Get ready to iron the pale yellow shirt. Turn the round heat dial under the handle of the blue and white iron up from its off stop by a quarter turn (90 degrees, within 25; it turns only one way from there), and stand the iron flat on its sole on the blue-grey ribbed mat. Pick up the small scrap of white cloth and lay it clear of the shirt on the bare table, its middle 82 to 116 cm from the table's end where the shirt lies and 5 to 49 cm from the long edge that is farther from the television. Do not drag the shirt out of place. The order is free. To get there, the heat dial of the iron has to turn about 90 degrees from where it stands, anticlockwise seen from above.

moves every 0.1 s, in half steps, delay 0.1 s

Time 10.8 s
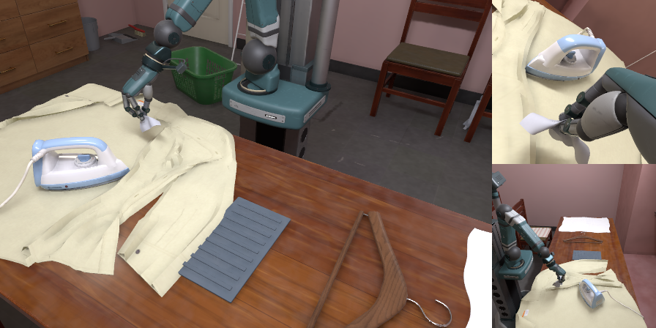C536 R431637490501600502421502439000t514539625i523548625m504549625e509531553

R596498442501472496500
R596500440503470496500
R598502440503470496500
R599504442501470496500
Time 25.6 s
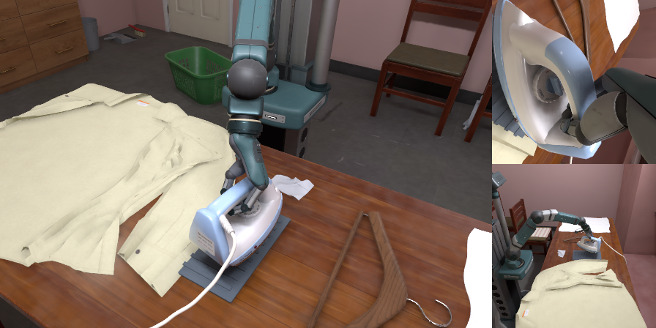C536 R493628387443579477570532436000t516541622i521553623m504554624e508552500

R514504498
hold
R508494501500498500500
hold
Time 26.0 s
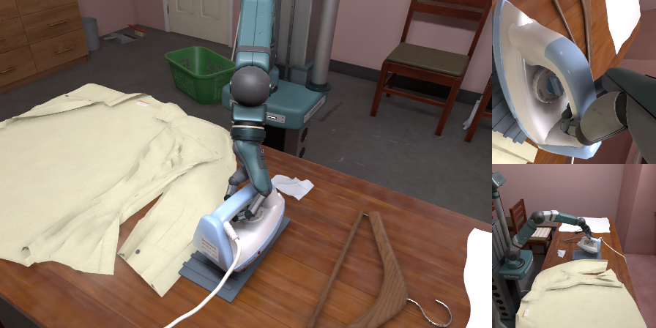C536 R494629387443579477570532436000t516541622i521553623m504554624e508552500

hold
R508494501498500498500
hold
hold
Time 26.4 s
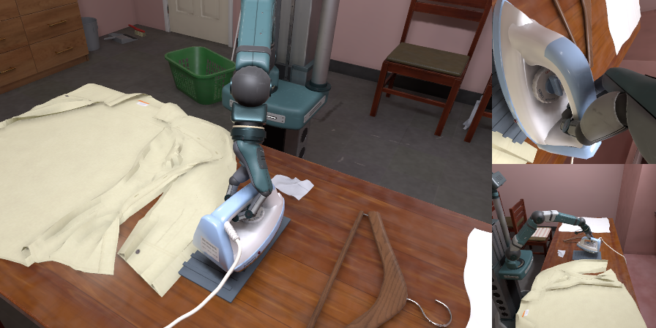C536 R494629387443578476570532436000t516541622i521553623m504554624e508552500

hold
hold
hold
hold
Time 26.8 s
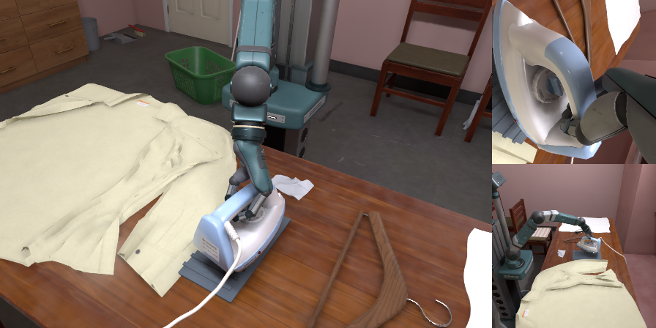C536 R494629387443579476570532436000t516541622i521553623m504554624e508552500

Rt498505498i499495498m500496498
hold
hold
Rt499507498
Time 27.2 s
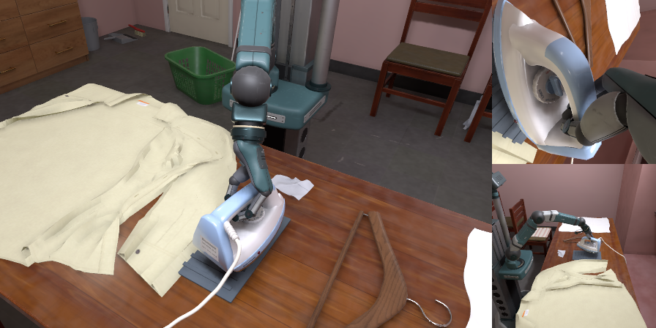C536 R494629387443579476570532436000t516540622i521553623m504554624e508552500

Rt499508497i499494498
R503498505500498500500
R501504506500496500500t499509497
R498514512500494502500
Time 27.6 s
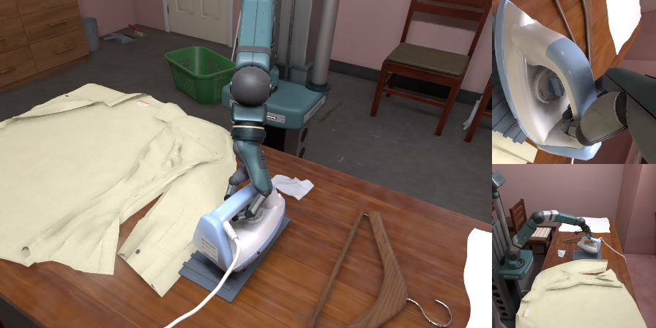C536 R494630387442578476570533437000t515541622i520553623m504554624e508552500

R497524518501492504500i500493498
R495528519501492504500
R493530519499492504500
R496528513499494504500t500507498i500494498
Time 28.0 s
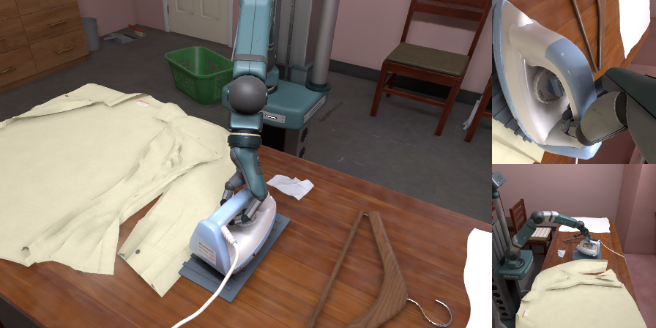C536 R491636391440576474572536440000t515540622i521552623m504553624e507552501

R501522508i500495498m501498499
R503514505t500506498
R504510503i499496498
R504508503500500500500t500503499i500498499m500499499
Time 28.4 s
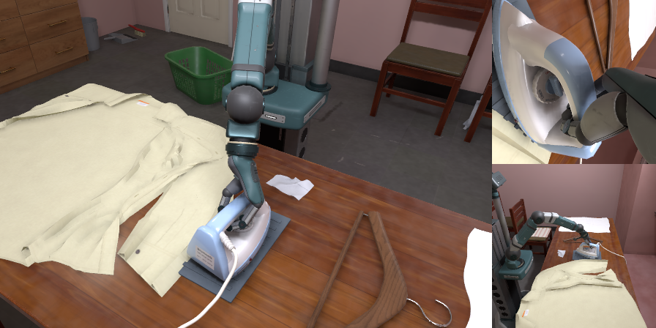C536 R491641392440575473572537441000t515540623i521552623m505553623e507552500

Rt500499500i500501500m499500500
R504502501t500497500i500502500m499503500
Rt500495501i500505501m499505501
Rt500487501i500514501m500515501
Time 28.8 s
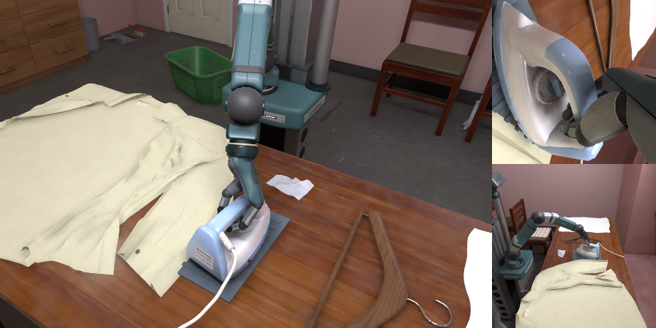C536 R491641392440575473572537441003t515537623i521555623m504555623e507552500

Rt500475501i500524502m500523502
Rt500480501
Rm500512501
Rm500505500
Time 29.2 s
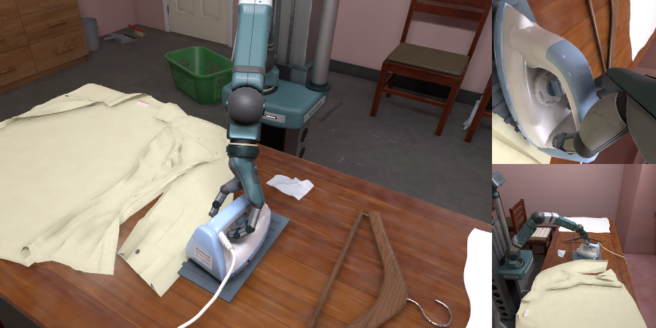C536 R491641392440575473572537441047t515516624i521577625m504577625e507552500

hold
Ri500501500
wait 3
R504488503t500493500i500507500m500507500
R511474504500500498500t500481500i500519500m500519500
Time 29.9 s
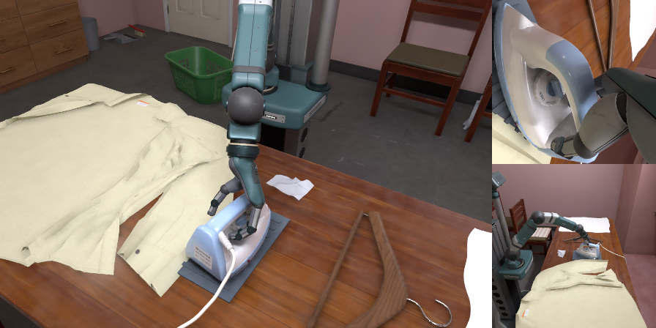C536 R491641392440575473572537441050t515514624i521579625m504580625e507552500

R521454508t500475499i500526499m500525500
R529442509501502496500t500480498m500520499
R540444495502506490500m500511499
R551456474504512487500
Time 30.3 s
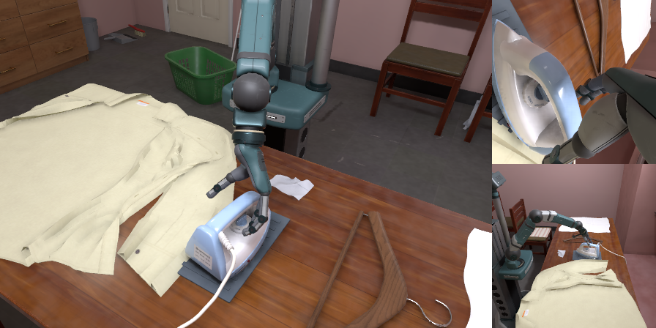C536 R496631393442577474573535441096t515490624i521605624m504604625e509549504

R564478450511516482500
R570494435514522480500
R560518435514526480500
R542538446511526482500
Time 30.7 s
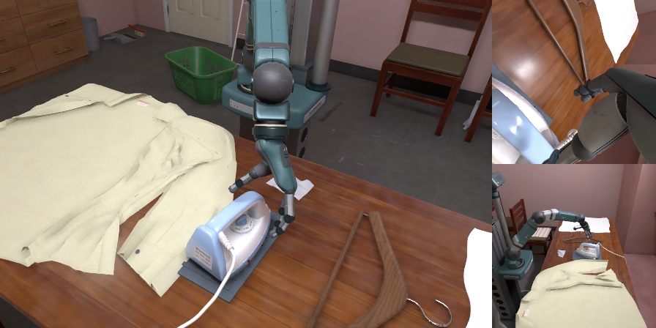C536 R510628383450586488568531434096t515488623i521605624m504606625e513561491

R515558470508524487500
R492568490506518491500
R479562506503514494500
R476552510501510496500
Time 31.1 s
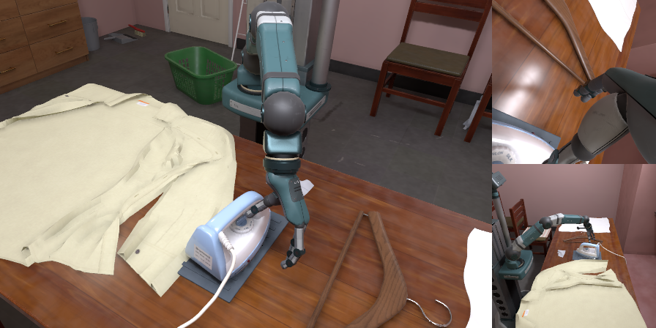C536 R512641378456590502559530425096t515488623i521605625m504607625e513570484

R480536513500506498500
R484522511500504500500
R490510508
hold
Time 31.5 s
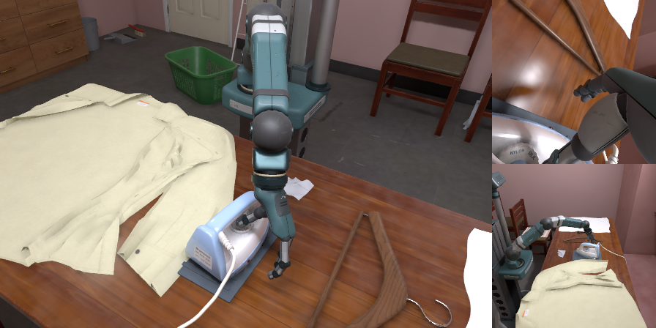C536 R508648381457590504556530423096t515488623i521605625m504607625e512569485

hold
hold
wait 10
R500506500
R500514502
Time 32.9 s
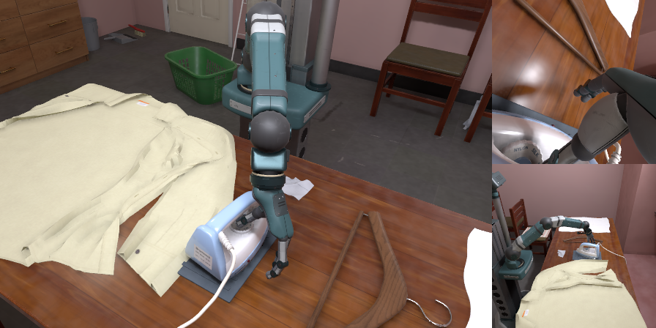C536 R508648381457590504556530423096t515488623i521605625m504607625e512569485

R500518502
R500516500
R502514500
R504514501
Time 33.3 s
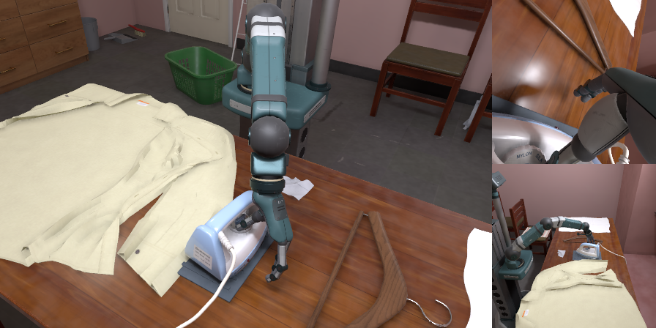C536 R508651381457590504556530423096t514485622i521605625m504607625e512570484

R508512501
R512510502498498500500t503504502
R516510503
R517510505t505506502
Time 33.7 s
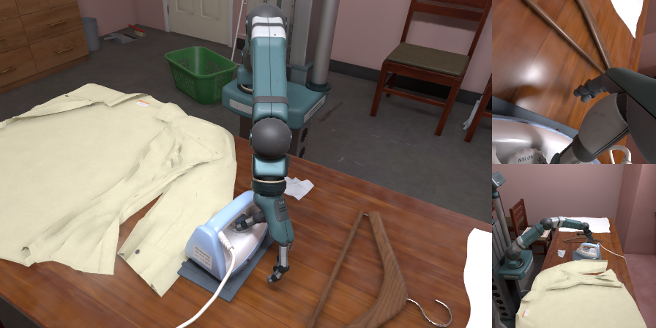C536 R509651381457590503557530424096t511484621i521605625m504607625e512570484

R519508505500498500500t507507503
R519508507t509508503
R517508509t511508503
R516506511t511509504
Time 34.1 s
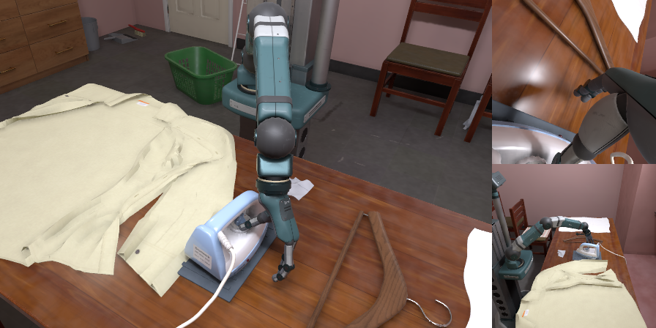C536 R511652383457590503559531425096t510485622i521605625m504607625e513569485

R516508511498500498500t512509503
R514510511t512508503
R512510512t513509503
R512510514
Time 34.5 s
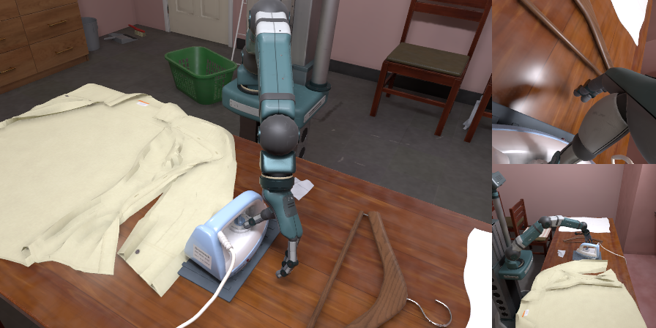C536 R513651385457590503559531425096t512487622i521605625m504607625e514567487

R512510514498500500500t513509502
R510512514
R510512510t512507502
R508512510t511507502
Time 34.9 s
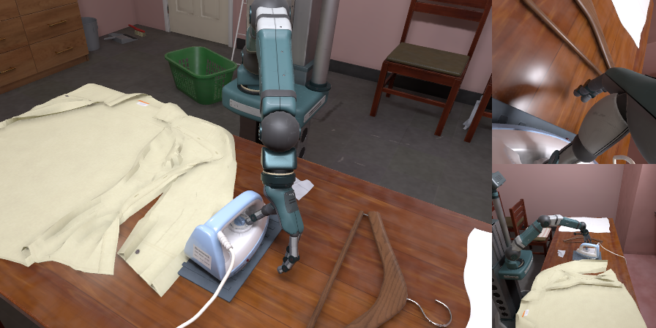C536 R513651387457590502560531426096t515487622i521605625m504607625e514565488

Rt511505501
R508512503t510505501
hold
Rt510505501
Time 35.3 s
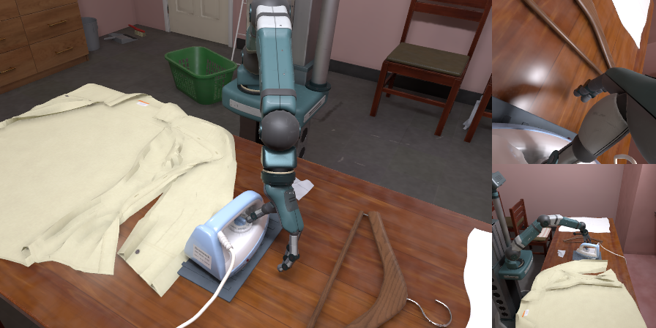C536 R514651388457590502560531426096t517487622i521605625m504607625e514564488

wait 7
Rt509505501
hold
hold
hold
R508504501t508505501
R508496499
R508490499t507504500
R509484497
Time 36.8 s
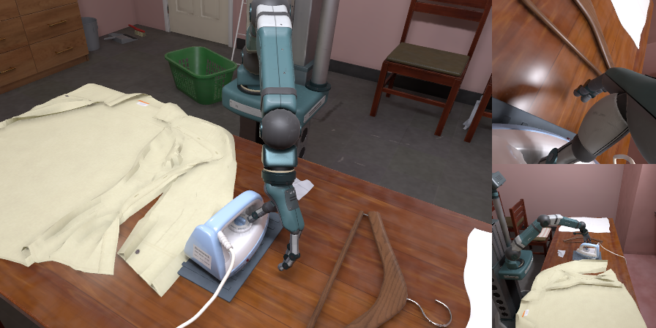C536 R514650388457590502560531426096t522490623i521605625m504607625e514564489

R511480494t498501500
R514478490498500500500t495497501
R519474487498498500500t494497501
R523464484500496500500t496497500
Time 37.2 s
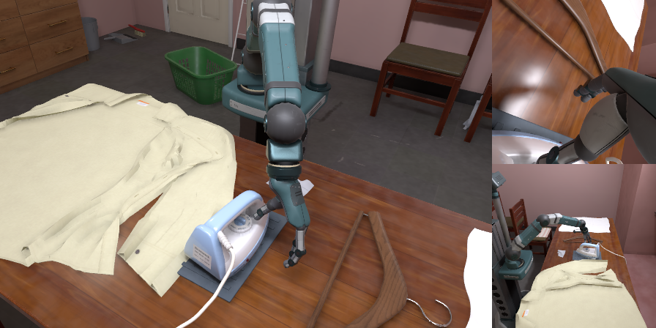C536 R517645386457590501560529426096t519489623i521605625m504607625e515564489

R530448481500496500500t496499500
R534434480
R533420485497502495500
R532414493495508493500
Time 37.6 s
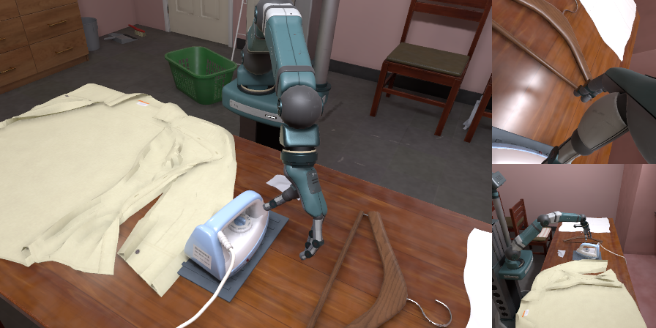C536 R524632382458591500561528426096t515488623i521605625m504607625e518565488

R528416501493510493500
R522428504495508493500
R514448502497506495500
R508470501499504496500
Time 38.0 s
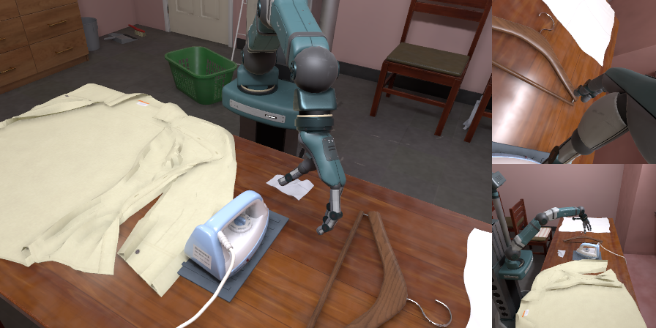C536 R529616382463593499558523422096t515488623i521605625m504607625e519562491

R504488501
R502494500
R500500500500500500500
hold
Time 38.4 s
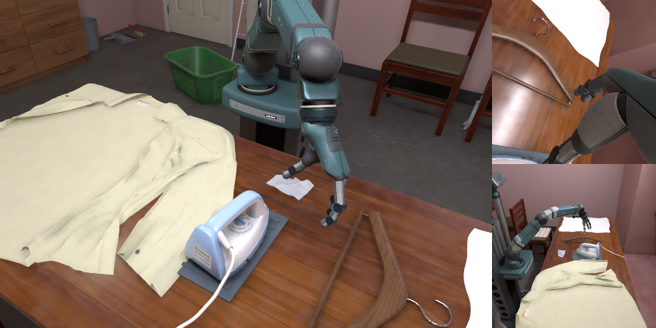C536 R529615382464593499557522421096t515488623i521605625m504607625e519562491

hold
hold
hold
hold
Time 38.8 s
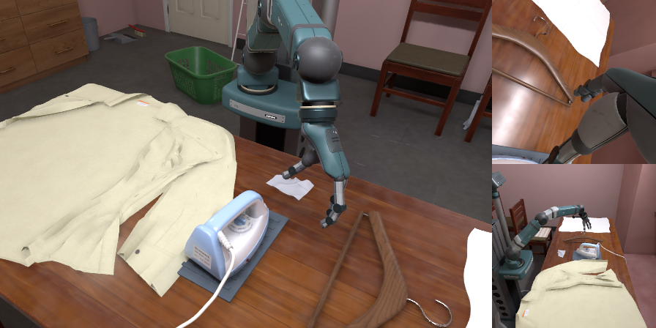C536 R529615382463593500557522421096t515488623i521605625m504607625e519562491

hold
hold
hold
hold
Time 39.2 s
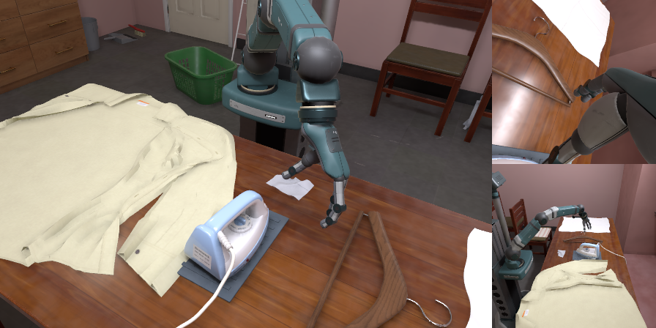C536 R529615382463593500557522421096t515488623i521605625m504607625e519562491

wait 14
R500498500
done
